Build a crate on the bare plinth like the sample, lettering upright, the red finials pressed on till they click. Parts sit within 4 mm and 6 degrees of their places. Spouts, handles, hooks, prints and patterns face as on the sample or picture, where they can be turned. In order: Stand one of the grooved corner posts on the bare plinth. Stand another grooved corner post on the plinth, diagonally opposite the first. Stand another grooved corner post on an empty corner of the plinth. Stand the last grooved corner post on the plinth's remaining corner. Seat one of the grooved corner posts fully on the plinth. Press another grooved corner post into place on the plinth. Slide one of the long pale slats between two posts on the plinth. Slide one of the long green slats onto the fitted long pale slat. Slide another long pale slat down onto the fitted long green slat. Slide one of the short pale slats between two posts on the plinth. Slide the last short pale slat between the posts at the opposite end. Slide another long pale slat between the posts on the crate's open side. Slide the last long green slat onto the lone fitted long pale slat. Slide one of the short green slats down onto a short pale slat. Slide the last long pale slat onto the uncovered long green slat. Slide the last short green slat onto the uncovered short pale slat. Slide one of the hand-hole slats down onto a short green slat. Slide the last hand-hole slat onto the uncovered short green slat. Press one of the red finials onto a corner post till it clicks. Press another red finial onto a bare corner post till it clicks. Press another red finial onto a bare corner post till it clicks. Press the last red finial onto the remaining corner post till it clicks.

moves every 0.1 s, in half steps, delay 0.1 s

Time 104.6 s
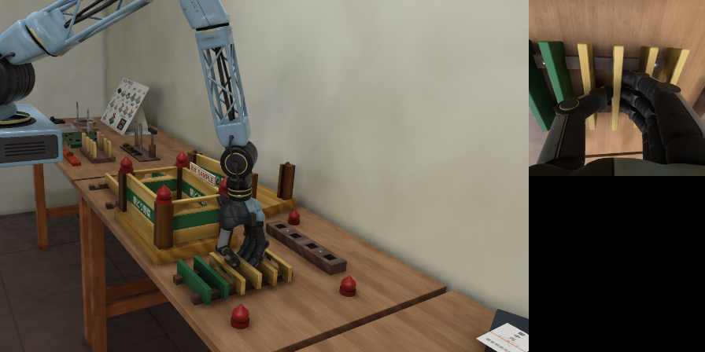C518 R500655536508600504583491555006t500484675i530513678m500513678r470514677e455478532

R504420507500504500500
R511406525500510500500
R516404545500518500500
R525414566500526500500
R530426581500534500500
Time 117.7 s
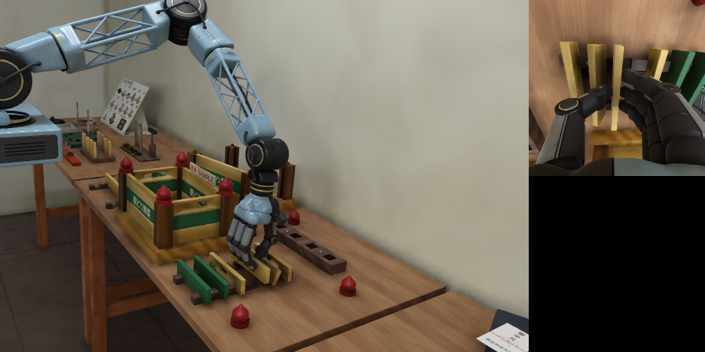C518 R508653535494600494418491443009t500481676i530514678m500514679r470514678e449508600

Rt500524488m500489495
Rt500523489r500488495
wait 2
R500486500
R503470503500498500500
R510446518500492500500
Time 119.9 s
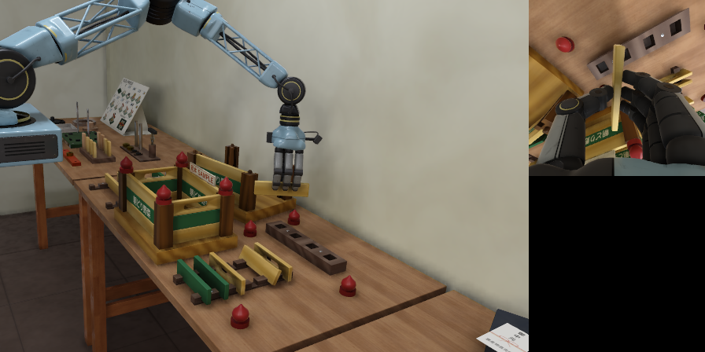C518 R530620602502600490511490401007t500484675i530514678m500514678r470514678e428495617

R490468614500450500500e469494522
R486468613501450499500e469494522
R480470612501450499500
R476472608501452499500
R472478606500460500500
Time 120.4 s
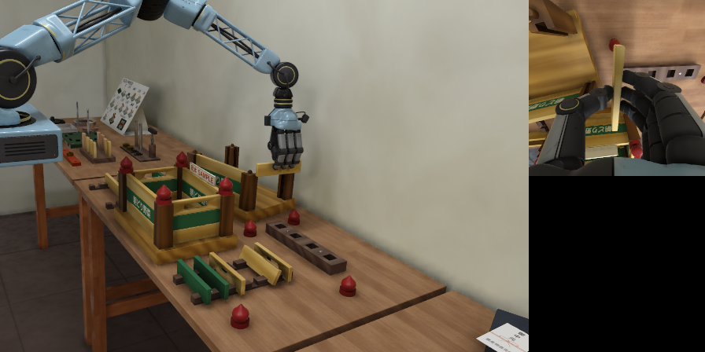C518 R527612631506599492553490416007t500484675i530514678m500514678r470514678e420493623

R471484596500470500500
R476502572500482500500
R486516542
R493524517501498501500
R498518504
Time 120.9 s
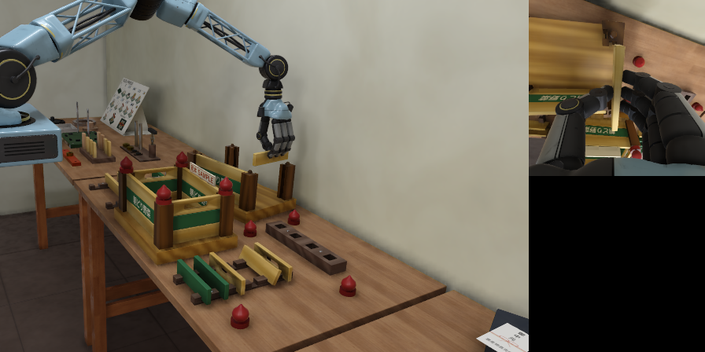C518 R521610652508599493571489430007t500484675i530514678m500514678r470514678e415494627

hold
R501502499501500499500
R500500500
hold
R500500500
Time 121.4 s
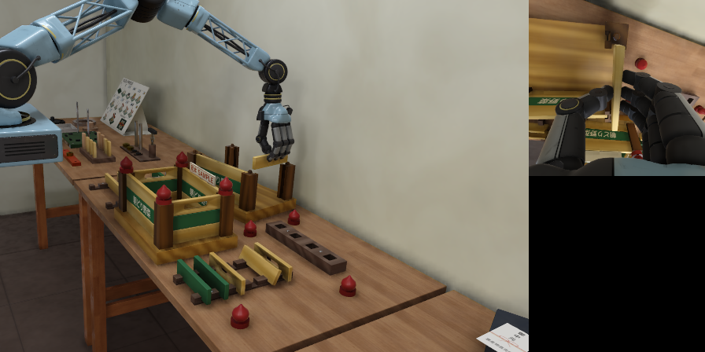C518 R521613653508599494571490431007t500484675i530514678m500514678r470514678e415495627

R500506500
R499514501500502500500
R499526501
R500534500
R501526499
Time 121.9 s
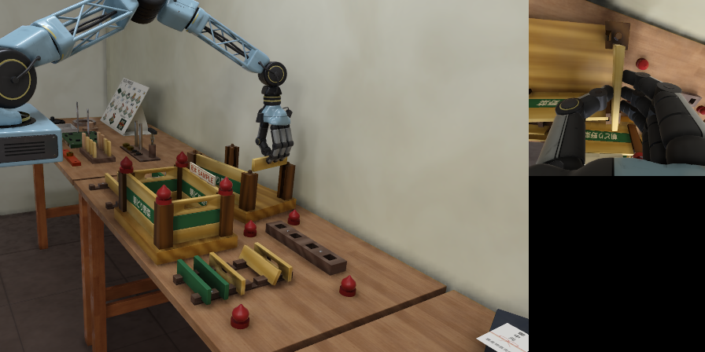C518 R521616653508599494571490430007t500484675i530514678m500514678r470514678e415496628

R500510500
hold
hold
R500512500
R500530500
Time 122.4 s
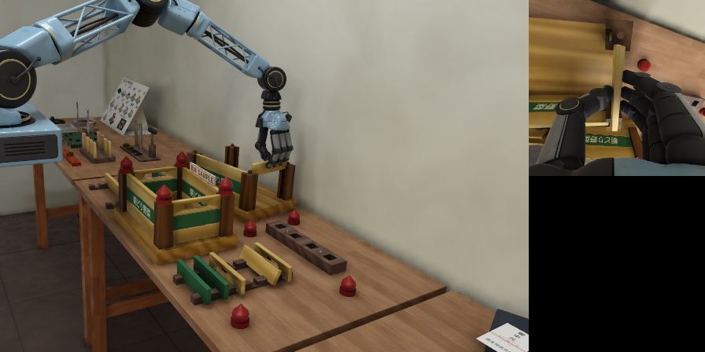C518 R521619653508599494571490430007t500484675i530514678m500514678r470514678e416498628

R500556500e509538513
R500576500
R499592501
R500592500
R500578500t500522490i500488495m500488495
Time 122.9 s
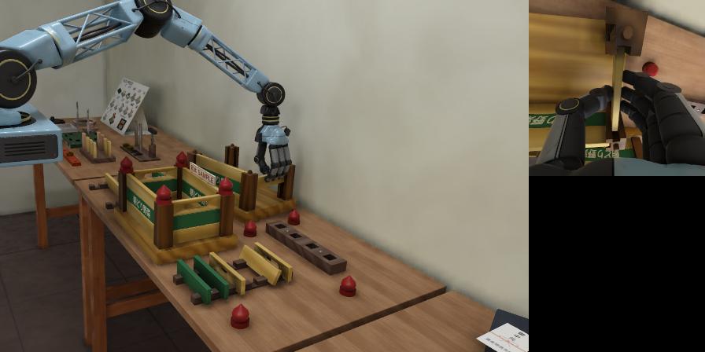C518 R521634654508599493571490430007t500484675i530514678m500514678r470514678e419507631

R499560501
R499538501
R499522499t500517493i500491496m500491496r500490496
R500510500t500506498i500497499m500497499r500497499
Rt500499500i500501500m500501500r500501500
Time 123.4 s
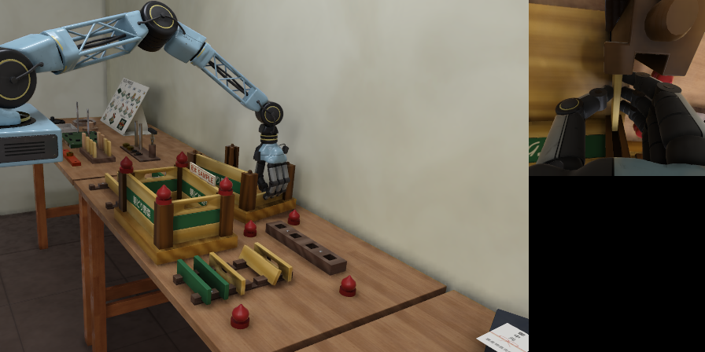C518 R521648654508599494571490430007t500484675i530514678m500514678r470514678e422516632

hold
Rt500499500i500501500m500501500r500501500
hold
R499500499
hold
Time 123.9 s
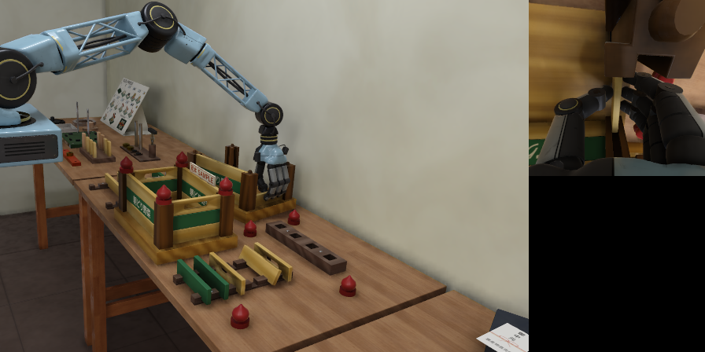C518 R521649654508599494571490430011t500482675i530516678m500516678r470516678e422516632

hold
R500486500t500499500i500501500m500501500r500501500
R501470499t500498500i500502500m500502500r500502500
R502442496500498500500t500497499
R502422487500494500500t500498500m500502500r500502500e485448492
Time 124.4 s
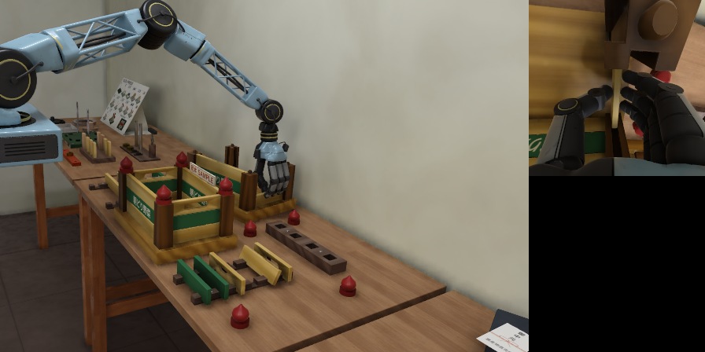C518 R521645654508599494571490430013t500481676i530518678m500517678r470517678e422514631

R506410465500486500500i500501500
R509418438499478501500
R514438414499470501500i500501500r500501500
R515460400500464503500
R514480393500460503500
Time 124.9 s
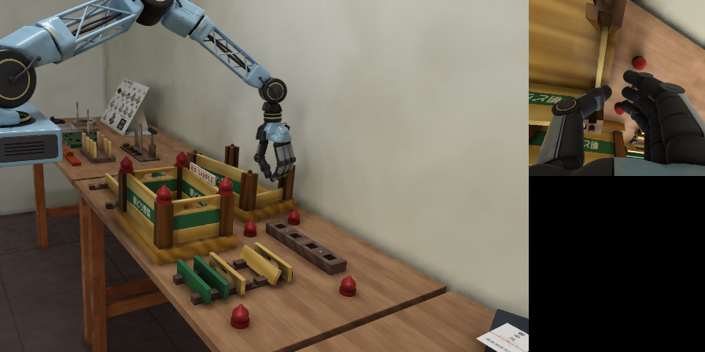C518 R523626640509599495582489444016t500479675i530519678m500519678r470519678e420497625

R511492390499460501500
R507502391500460500500t500499500
R504508391500460500500e533460435
R500512390499460501500
R497516389499462501500
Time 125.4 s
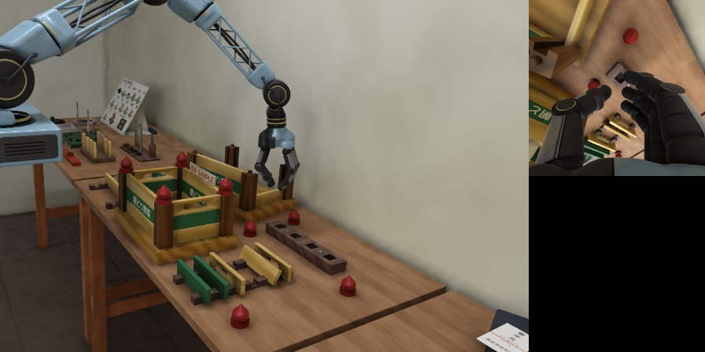C518 R525626612510599498597490477017t500478676i530519678m500519678r470519678e429483608

R494520392499462501500
R493522391500460500500
R490524393500460500500
R484524393499460501500
R480524394500460503500
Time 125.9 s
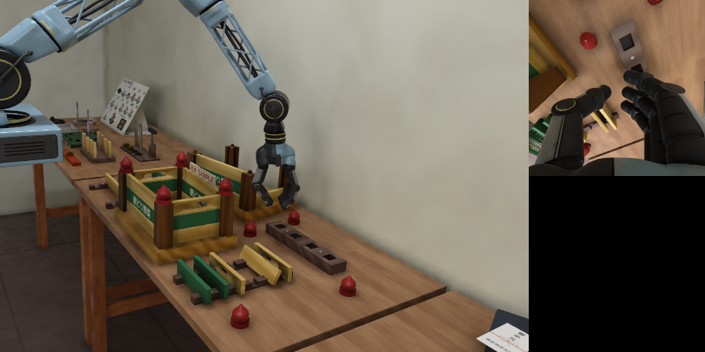C518 R523631584510600501599490512017t500478676i530519678m500519678r470519678e439476587

R480526394501460501500
R480528394500462500500
R477528397500462500500
R473530404500466500500
R472534409500474500500
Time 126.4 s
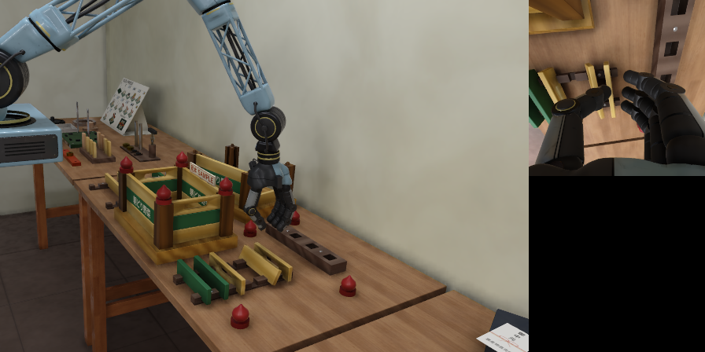C518 R517638557508600504589491545017t500478676i530519678m500519678r470519678e447473562

R480536432499484501500
R488536460499492501500
R494530484
R497522494
R500510500500500500500
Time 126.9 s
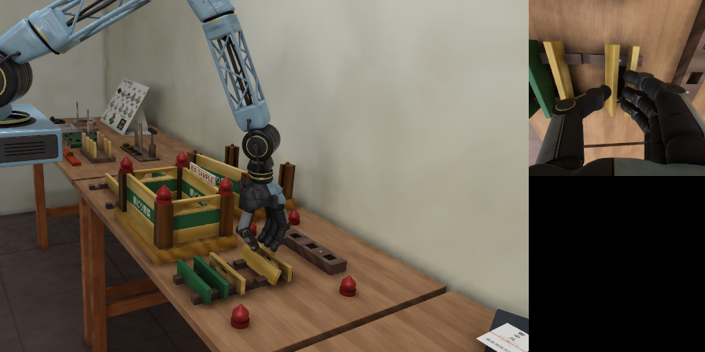C518 R513647545507600504583492555017t500478676i530519678m500519678r470519678e453476547

hold
hold
hold
R500512500
R497524500
R495532497e514522498
